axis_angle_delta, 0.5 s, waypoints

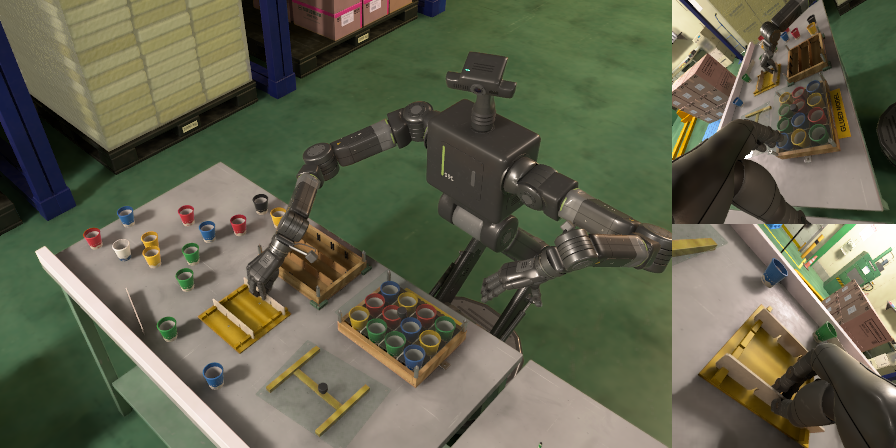R 674 -193 887, 10 -14 -98, 99 9 9, 0, tips 15 39 125, 25 54 127, 6 54 126, -10 40 66, -21 39 60. L 353 400 1117, 0 0 -100, -50 87 0, 96, tips 15 12 123, 21 -106 124, 4 -106 125, -13 -107 122, -28 -104 102. Base. Camera 1293 935 2265, -47 -58 -66, -76 65 -4

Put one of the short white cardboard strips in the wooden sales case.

right position: 0.1 0.0 2.1; rotation: 0.07 0.97 0.22 0.1; thumb: 0.1 0.9 -0.3; index: -0.2 -0.3 -0.2; middle: 0.0 -0.3 -0.2; ring: 0.0 0.0 -0.5; little: 0.1 0.1 -0.5
left position: 0.0 0.0 0.0
base: 0.0 0.0 0.0
